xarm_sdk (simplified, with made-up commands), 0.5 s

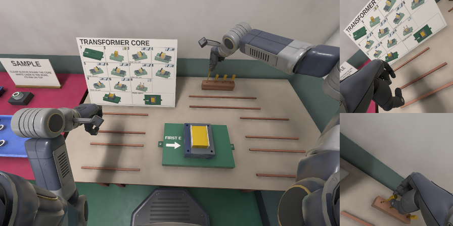R 689 -204 141, 0 2 -100, 100 -5 0, 2, tips 15 34 124, 16 58 126, 7 45 63, -10 43 56, -22 42 51. L 382 269 114, 0 1 -100, -100 0 0, 16, tips 17 -25 106, 17 -69 107, 6 -43 74, -10 -40 66, -21 -39 60. Base. Head 0 55. Camera 105 0 591, 57 0 -82, 0 -100 0
right.set_servo_cartesian([689.3, -204.1, 141.5, 179.9, -1.3, 87.4])
right.set_gripper_position(18)
right.move_thumb(15.1, 34.5, 124.0)
right.move_index(15.9, 57.8, 125.5)
right.move_middle(6.5, 45.3, 62.6)
right.move_ring(-10.0, 43.2, 55.7)
right.move_little(-21.8, 41.6, 51.1)
left.set_servo_cartesian([382.1, 269.3, 113.5, -179.7, 0.3, -89.8])
left.set_gripper_position(140)
left.move_thumb(17.1, -25.3, 106.5)
left.move_index(17.0, -69.1, 107.4)
left.move_middle(6.3, -43.1, 74.2)
left.move_ring(-10.1, -40.0, 66.0)
left.move_little(-21.1, -39.2, 59.5)
base.move(0.0, 0.0, 0.0)
head.move(-0.1, 55.1)

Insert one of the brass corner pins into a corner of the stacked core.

right.set_servo_cartesian([648.4, -185.4, 155.9, 180.2, -1.3, 85.5])
right.set_gripper_position(2)
right.move_thumb(16.1, 48.8, 119.3)
right.move_index(18.6, 43.8, 120.1)
right.move_middle(6.5, 45.2, 62.4)
right.move_ring(-10.1, 43.5, 55.4)
right.move_little(-21.4, 41.6, 51.1)
left.set_servo_cartesian([382.2, 269.4, 113.6, -179.7, 0.4, -89.8])
left.set_gripper_position(145)
left.move_thumb(17.1, -25.2, 106.5)
left.move_index(16.9, -69.0, 107.3)
left.move_middle(6.3, -43.1, 74.3)
left.move_ring(-10.2, -40.2, 65.6)
left.move_little(-20.7, -39.2, 59.6)
base.move(-0.1, -0.2, 0.0)
